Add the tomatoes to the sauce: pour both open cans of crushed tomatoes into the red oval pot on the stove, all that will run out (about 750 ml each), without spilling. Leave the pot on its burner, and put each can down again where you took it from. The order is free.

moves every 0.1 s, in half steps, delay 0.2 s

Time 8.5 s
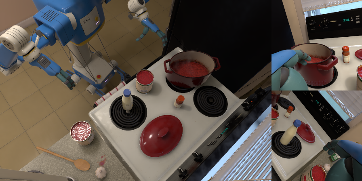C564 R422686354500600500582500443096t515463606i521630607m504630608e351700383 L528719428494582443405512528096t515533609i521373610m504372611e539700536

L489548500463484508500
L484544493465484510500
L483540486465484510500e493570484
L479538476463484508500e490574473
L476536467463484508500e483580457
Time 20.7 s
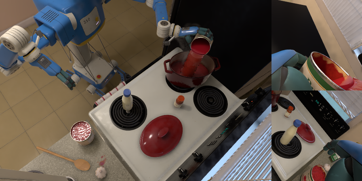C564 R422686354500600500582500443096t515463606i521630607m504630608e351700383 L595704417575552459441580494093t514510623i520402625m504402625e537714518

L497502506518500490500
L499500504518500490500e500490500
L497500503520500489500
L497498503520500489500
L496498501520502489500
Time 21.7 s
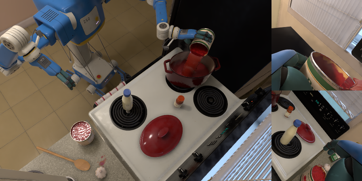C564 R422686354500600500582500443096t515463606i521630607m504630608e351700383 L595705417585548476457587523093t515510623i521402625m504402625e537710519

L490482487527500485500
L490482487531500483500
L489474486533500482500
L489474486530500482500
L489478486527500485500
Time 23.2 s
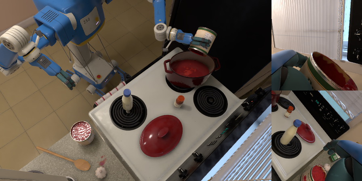C564 R422686354500600500582500443096t515463606i521630607m504630608e351700383 L591696411595530495480576562093t515510623i521402625m504402625e535700513

L503498503
hold
hold
hold
L501500507494500503500
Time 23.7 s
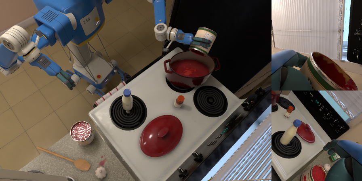C564 R422686354500600500582500443096t515463606i521630607m504630608e351700383 L592697410595530495480576562093t515510623i521402625m504402625e535700513

L503504511489500506500e501502501
L506512517479500513500
L508518523467500518500
L513528530456500527500
L515528533447500529500
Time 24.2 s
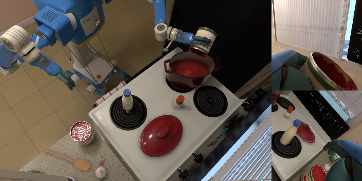C564 R422686354500600500582500443096t515463606i521630607m504630608e351700383 L593700413593536490473582551093t515510623i521402625m504402625e536702515

L513524530442500532500e507542518
L508514526440500534500e504534513
L497498514439500535500e500530500
L486486500439500535500e496528487
L465476484440500534500e492520472
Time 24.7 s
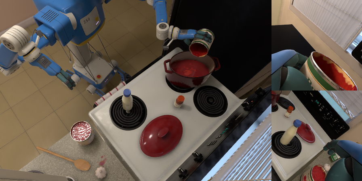C564 R422686354500600500582500443096t515463606i521630607m504630608e351700383 L595706417581550470452587514093t515510623i521402625m504402625e537710519

L445478473442500532500e488520462
L417476458443500531500
L394480450445502532500
L382488448445504532500e469530435
L377492450443506534500e465534436
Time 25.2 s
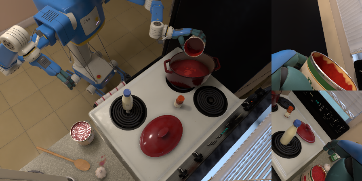C564 R422686354500600500582500443096t515463606i521630607m504630608e351700383 L581701410566549444429565474093t515510623i521402625m504402625e535716512

L380500453443508536500e461542440
L382504451443512536500e455546440
L383510450447516535500e452544443
L383516450456518532500e452544452
L390520454470524524500e459540464
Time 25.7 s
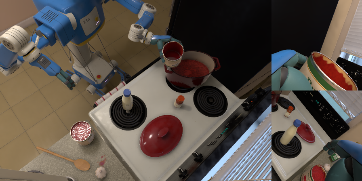C564 R422686354500600500582500443096t515463606i521630607m504630608e351700383 L547701394546531417411518458093t515510623i521401625m504402625e524728494

L400524461483528514500e470534479
L422534473491530506500e484534498
L444550483497528503500e493540513
L465576490499524501500e498550527
L476598496500522500500e500560537
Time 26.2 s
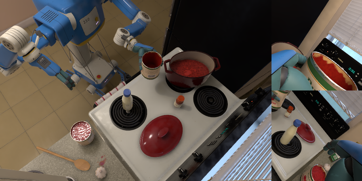C564 R422686354500600500582500443096t515463606i521630607m504630608e351700383 L525708384524522405403501475093t515510623i521401625m504402625e517736490

L487616499500516500500e495564541
L494612503500510500500e491558537
L499596504e489546528
L500576503e487536518
L499552501e490524510
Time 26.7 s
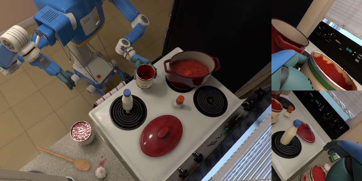C564 R422686354500600500582500443096t515463606i521630607m504630608e351700383 L520736382511522403401500489093t515510623i521401625m504402625e516752500

L499534501e491516506
L500520503e496510504
L500514503e496506501
L500506503e497502500
Le499500499
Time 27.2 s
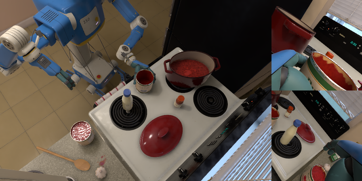C564 R422686354500600500582500443096t515463606i521630607m504630608e351700383 L520745382510522403401500489093t515510623i521401625m504402625e514756502

hold
hold
hold
R499500499503502497500t500502502i500499501m500499501 L500498503t500485503i500510502m500505500
R497504494504504493500t500507505i500495503m500497501 Lt501500500i500500501m500501500
